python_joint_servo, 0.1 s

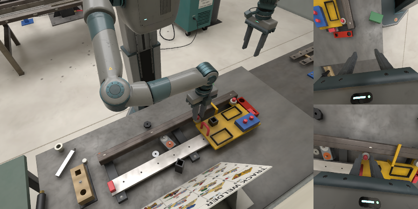R joints 63 20 -85 103 -116 91 -95, 521 -26 92, 0 0 -100, 5 100 -1, 28. L joints 88 72 -93 134 86 -87 150, 425 357 257, 0 0 -100, -100 5 0, 66. Torso joints 829. Base. Camera 926 -448 835, -58 30 -76, 51 86 -5
right.servo_j([1.101, 0.349, -1.486, 1.798, -2.019, 1.594, -1.664])
right.gripper.move(0.028)
left.servo_j([1.536, 1.253, -1.622, 2.336, 1.501, -1.518, 2.611])
left.gripper.move(0.066)
torso.move(0.829)
base.move(0.000, 0.000, 0.000)

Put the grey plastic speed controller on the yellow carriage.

right.servo_j([1.140, 0.386, -1.457, 1.871, -1.967, 1.638, -1.641])
left.servo_j([1.551, 1.159, -1.667, 2.333, 1.492, -1.477, 2.609])
torso.move(0.827)
